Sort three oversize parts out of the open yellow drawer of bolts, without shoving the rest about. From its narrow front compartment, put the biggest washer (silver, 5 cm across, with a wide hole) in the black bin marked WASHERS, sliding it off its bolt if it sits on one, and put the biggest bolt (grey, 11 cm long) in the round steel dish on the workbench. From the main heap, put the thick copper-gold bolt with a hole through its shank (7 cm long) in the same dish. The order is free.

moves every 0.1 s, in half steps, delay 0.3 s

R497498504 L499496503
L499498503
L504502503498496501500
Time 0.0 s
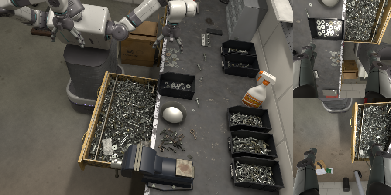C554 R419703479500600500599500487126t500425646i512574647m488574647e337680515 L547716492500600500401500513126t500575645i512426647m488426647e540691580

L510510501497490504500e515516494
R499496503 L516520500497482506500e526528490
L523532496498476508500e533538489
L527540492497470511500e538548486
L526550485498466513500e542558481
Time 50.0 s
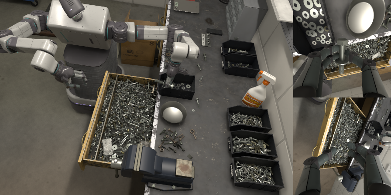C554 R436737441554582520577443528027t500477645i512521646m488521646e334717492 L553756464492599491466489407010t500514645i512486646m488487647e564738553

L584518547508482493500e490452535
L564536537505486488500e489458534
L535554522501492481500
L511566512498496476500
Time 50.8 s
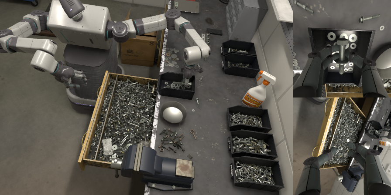C554 R435737441554582520577443528027t500477645i512521646m488521646e334717492 L581774479510599499486500401010t500514645i512486646m488487647e560726572

L487484505494500464500e497492504
L489486504496500472500
L492488502496500481500
L495492503499500489500
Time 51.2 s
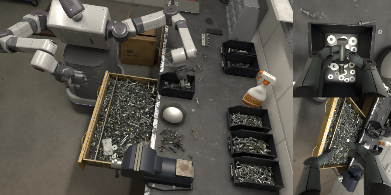C554 R435737441554582520577443528027t500477645i512521646m488521646e334717492 L580775479537593495486500401010t500514645i512486646m488487647e558723577

hold
hold
hold
hold
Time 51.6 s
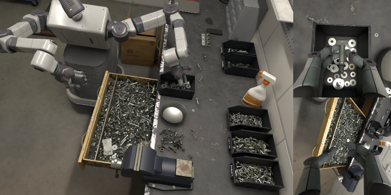C554 R435738441554582520577443528027t500477645i512521646m488521646e334717492 L579774479548587493486500401010t500514645i512486646m488487647e558721578

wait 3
L498482501501500511500
L500468500503500521500
L502458499504498528500
L500452496504498532500
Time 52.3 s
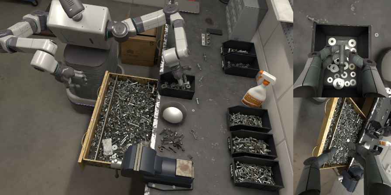C554 R435737441554582520577443528027t500477645i512521646m488521646e334717492 L579774479548587493486500401010t500514645i512486646m488487647e558721578

L497450490504500537500
L493452483505502534500
L487464461503502526500
L482476439503500517500
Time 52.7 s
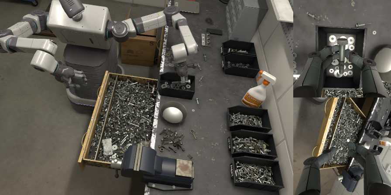C554 R435737441554582519577443528027t500477645i512521646m488521646e334717492 L578766478529596496487500401010t500514645i512486646m488487647e559723575

L477490421503498510500
L476498412500500504500
L482502435t500479490i500517493m500520491
L489498467500500500500
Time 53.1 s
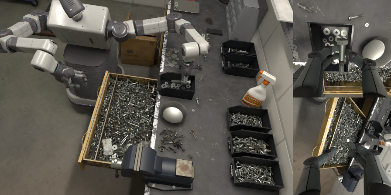C554 R435737441554582519577443528027t500477645i512521646m488521646e334717492 L576759470509600498486500401010t500514645i512486646m488487647e562727561

L493494483
L493496483
L492496482
L493498479
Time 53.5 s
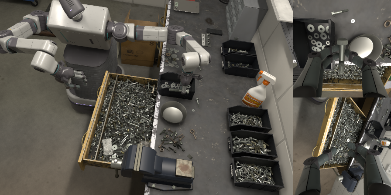C554 R436738441554582520577443528027t500477645i512521646m488521646e334717492 L572760455506600500486500401010t500514645i512486646m488487647e563735544

L494498481
L492498482498500501500
L492496482e493512467
L487506461e488512450
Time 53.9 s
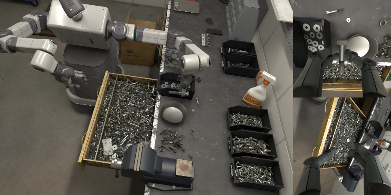C554 R435738441554582519577443528027t500477645i512521646m488521646e334717492 L571760450506600499486500401010t500514645i512486646m488487647e562739538

L482520435500500500500e478510428
L480542436e478516437
L487552459498500501500
R498494505500498500500 L496560484
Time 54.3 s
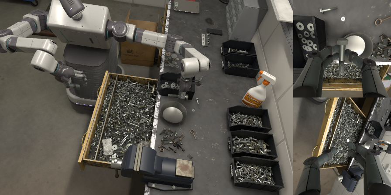C554 R436737441554582519577443529027t500477645i512521646m488521646e334716492 L570761444505600499486499401010t500514645i512486646m488487647e561741531

L498560497
R498496505500500500500 L497560499
L496552497
L496526497
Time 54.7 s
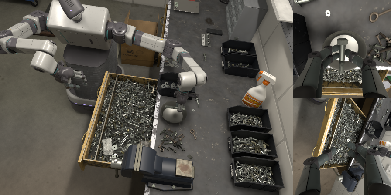C554 R435738441554582520577443529027t500477645i512521646m488521646e334717492 L567773433505600499486500401010t500514645i512486646m488487647e558744524

L498506501
hold
hold
hold
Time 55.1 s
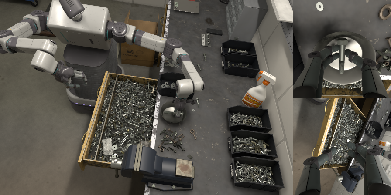C554 R435738441554582520577443529027t500477645i512521646m488522646e335717492 L567785433505600499486500401010t500514645i512486646m488487647e559745526

L499498503
L497502504
L497504504
L497504504
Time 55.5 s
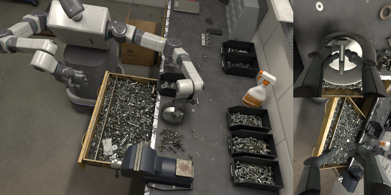C554 R435737441554582520577443529027t500477645i512521646m488521646e335717492 L567785433505600499486499401010t500514645i512486646m488487647e559745526

L499494503
hold
L498496501
hold
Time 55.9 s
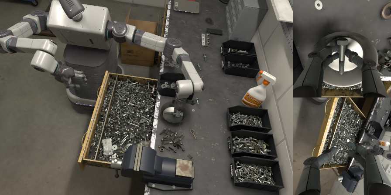C554 R435737441554582520577443529027t500477645i512521646m488521646e335717492 L567786433505600499486499401010t500514645i512486646m488487647e559745527

hold
hold
L499496503t500482492i500515494m500517492
L499496503502500499500t500492497i500506498m500507497
Lt500501500i500499500m500499500
